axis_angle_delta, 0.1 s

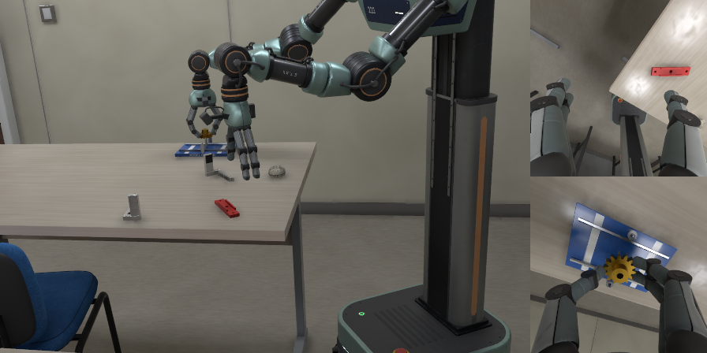R 503 -531 821, 1 1 -100, 100 -9 1, 36, tips 0 -27 145, 12 27 146, -12 26 146. L 598 156 925, 0 0 -100, 0 -100 0, 126, tips 0 75 145, 12 -74 147, -12 -74 147. Base. Camera 988 1446 1366, -31 -89 -33, -94 35 -6

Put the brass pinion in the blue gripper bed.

right position: 0.0 0.1 -0.7; rotation: -0.41 -0.46 0.79 0.1; gripper: 2.2; thumb: 0.0 1.6 -0.5; index: 0.0 -1.3 -0.3; middle: 0.0 -1.3 -0.4
left position: 0.0 0.0 0.0; index: 0.0 0.0 0.0; middle: 0.0 0.0 0.0
base: 0.0 0.0 0.0
